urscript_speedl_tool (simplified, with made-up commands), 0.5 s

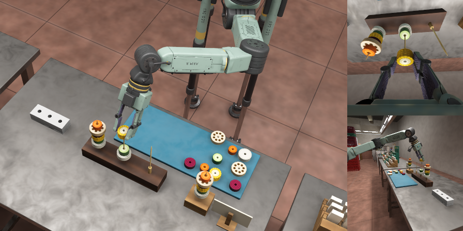R -60 1234 872, -26 86 -43, 85 -1 -52, 40. Base. Camera 1457, 6 80 60, 100 -8 0

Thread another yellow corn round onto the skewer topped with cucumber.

speedl(in_tool([0.066, -0.003, 0.108, 0.00, 0.00, 0.00]), a=5)
rq_move(178)
set_base([0.000, 0.000, 0.000])
